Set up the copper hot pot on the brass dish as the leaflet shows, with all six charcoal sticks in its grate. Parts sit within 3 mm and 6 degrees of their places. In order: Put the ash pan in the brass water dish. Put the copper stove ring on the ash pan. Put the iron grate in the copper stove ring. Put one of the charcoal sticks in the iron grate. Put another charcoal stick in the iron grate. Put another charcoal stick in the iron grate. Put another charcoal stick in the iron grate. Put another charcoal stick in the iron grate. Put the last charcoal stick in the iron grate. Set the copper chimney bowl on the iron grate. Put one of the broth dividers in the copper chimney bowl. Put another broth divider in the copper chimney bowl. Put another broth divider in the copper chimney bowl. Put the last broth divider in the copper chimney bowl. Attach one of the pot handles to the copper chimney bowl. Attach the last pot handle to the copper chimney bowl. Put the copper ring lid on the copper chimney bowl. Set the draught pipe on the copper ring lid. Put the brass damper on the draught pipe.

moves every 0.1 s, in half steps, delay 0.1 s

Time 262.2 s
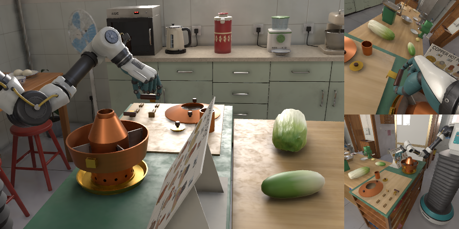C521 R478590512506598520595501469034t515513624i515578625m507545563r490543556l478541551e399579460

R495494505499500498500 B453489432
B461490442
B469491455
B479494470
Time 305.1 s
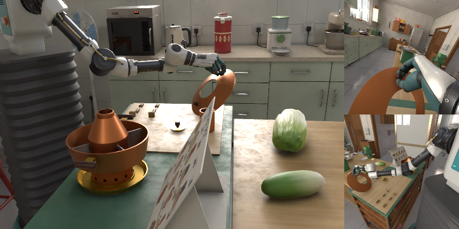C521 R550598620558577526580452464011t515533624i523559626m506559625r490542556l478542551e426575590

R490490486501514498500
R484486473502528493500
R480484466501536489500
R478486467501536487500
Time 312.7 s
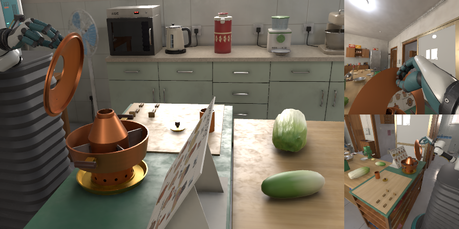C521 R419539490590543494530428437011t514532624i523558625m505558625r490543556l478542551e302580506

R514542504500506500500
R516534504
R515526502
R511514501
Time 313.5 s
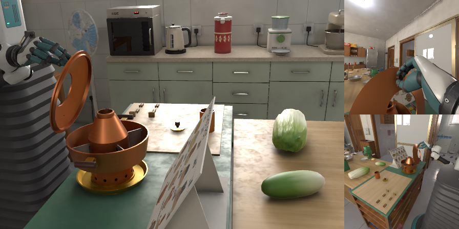C521 R423552489589544490528429436011t514532624i523558625m505558625r490543556l478542551e305588521

hold
hold
R504496505
hold
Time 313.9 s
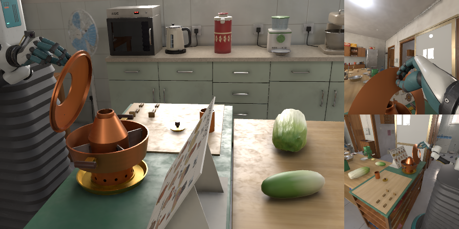C521 R422552489589544490528429435011t515532624i523558625m505558625r490543556l478542551e305588521

hold
R502494506
hold
hold
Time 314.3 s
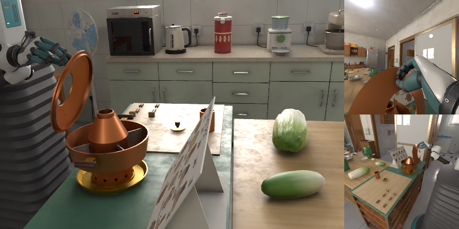C521 R423552489589544490528429435011t515532624i523558625m505558625r490543556l478542551e306589522

R500500500498498501500
R501506496498496501500
R502512491
R504512491501496502500
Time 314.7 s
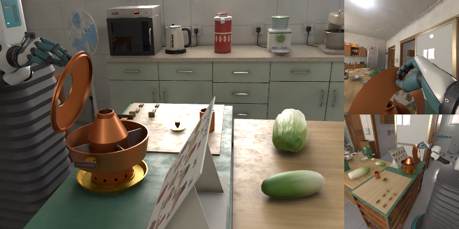C521 R423552489590544491528428436011t515532624i523558625m505558625r490543556l478542551e304588520

R507508496
R510504499
R513500503
R513498503501500504500
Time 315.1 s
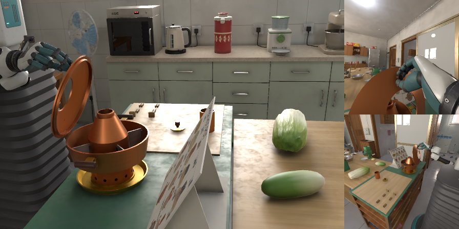C521 R424555487589544493530429437011t515532624i523558625m505558625r490543556l478542551e303586516

R516496500502500508500
R523496500501500512500
R533498499502500516500
R541502499502500522500
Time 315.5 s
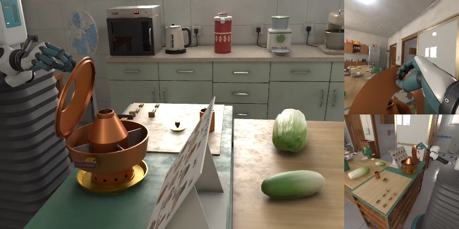C521 R427556486587548493533431436011t515532624i523558625m505558625r490543556l478542551e308588519

R547504497503500524500
R549506497503500526500
R547508497503500526500
R545510496503500526500
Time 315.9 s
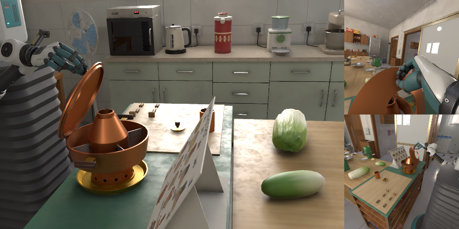C521 R435558485579561494543438435011t515532624i523558625m505558625r490543556l478542551e324591524

R545512496503500526500
R545514496505500526500
R545516496505500526500
R543518496503500526500
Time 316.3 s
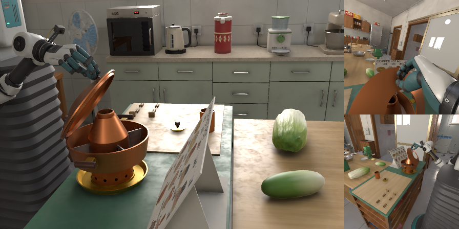C521 R444562484568574496553448433011t515532624i523558625m505558625r490543556l478542551e339589526

R541520497503500526500
R541522497503500526500t503525490
R539524497503500526500
R537524498503500526500
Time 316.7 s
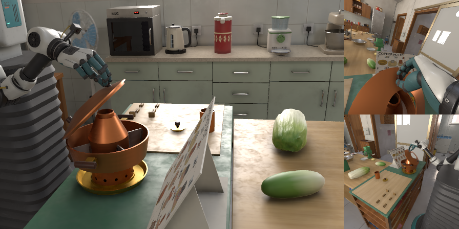C521 R451567483554584498561459432011t515532624i523558625m505558625r490543556l478542551e352585528

R535526498503500526500
R534528497503500526500
R532530497503500526500
R531532498503502526500
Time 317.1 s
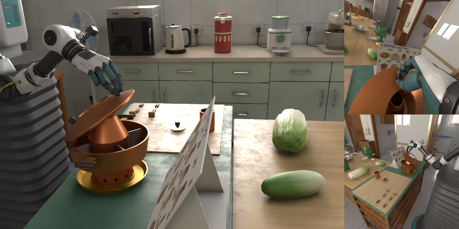C521 R458574482539592500567472432011t515532624i523558625m505559625r490543556l478542551e362579529

R529532498503502526500
R529534498503500526500
R527536499505500526500
R525536499505500526500
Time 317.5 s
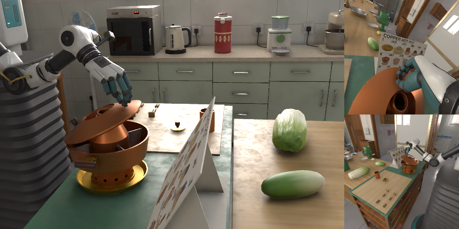C521 R463582481522598503571486431011t515532624i523558625m505559625r490543556l478542551e371573529

R518530499502500522500
R515522500500500516500
R507510502500500508500
R501500502
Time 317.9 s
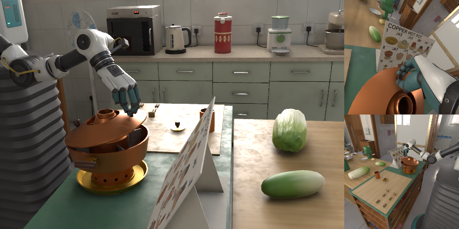C521 R467589481507600505572498431011t515533624i523558625m505559625r490543556l478542551e378566529

hold
hold
hold
hold
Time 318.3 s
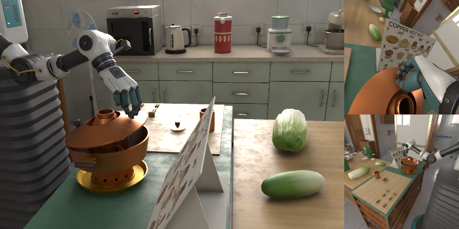C521 R467590481506600505572499431011t515533624i523558625m505559625r490543556l478542551e378566529

R496494501
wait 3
R501500502500500506500
R505508503501500510500
R509512504501502512500
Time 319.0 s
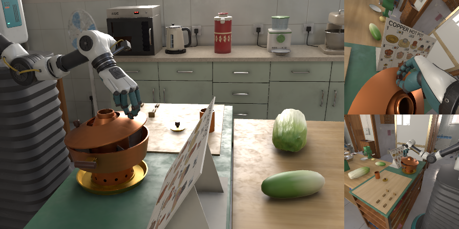C521 R467590480504600505572501430011t515533624i523558625m505559625r490543556l478542551e378566529

R509514504499502511500
R509514502499502511500
R507516502499500513500
R505514503501500512500
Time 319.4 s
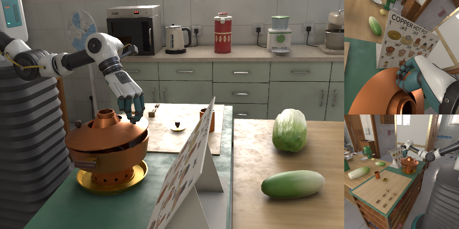C521 R469594480497600505571506430011t515533624i523558625m505559625r490543556l478542551e382562529

R503512503501500510500
R503508503500500508500
R501506502500500506500
R501506502500500506500
